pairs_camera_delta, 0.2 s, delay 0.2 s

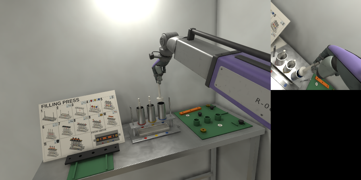R 125 -45 795, 14 95 29, -33 -23 92, 0, tips 15 41 122, 16 62 122, 7 32 71, -8 29 65, -17 31 57. Base. Camera 1366, -14 -95 -29

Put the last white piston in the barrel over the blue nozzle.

position x=+1 y=+6 z=+2 rotation rx=+0.3 ry=-0.2 rz=+0.4 thumb thumb_x=+2 thumb_y=+17 thumb_z=-7 index index_x=+2 index_y=-17 index_z=-5 middle middle_x=+0 middle_y=+0 middle_z=-1 ring ring_x=+0 ring_y=+0 ring_z=-1 little little_x=+0 little_y=+0 little_z=+1 | base forward=+0 left=+0 turn_left=+0.0
